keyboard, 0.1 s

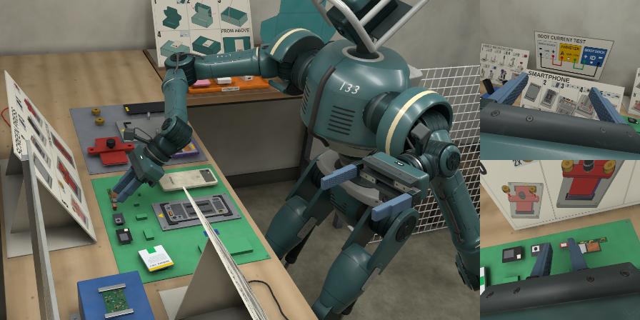R -218 811 1145, -61 74 -26, -39 0 92, 29. L 234 506 756, -83 11 -55, -53 13 83, 110. Base. Camera 862, 5 51 86, 100 -10 0

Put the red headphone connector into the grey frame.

R> a3 f3
